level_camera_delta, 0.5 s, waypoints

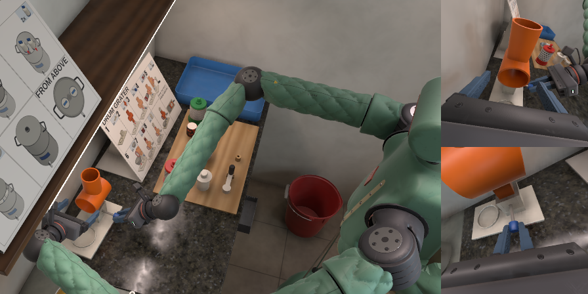R -205 1333 804, -76 63 15, 33 17 93, 18. L -311 1226 760, 30 42 86, 94 0 -33, 98. Camera 1389, 8 76 65, 99 -10 0

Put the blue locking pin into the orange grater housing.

R488500504500500500489 L500500500500500500500
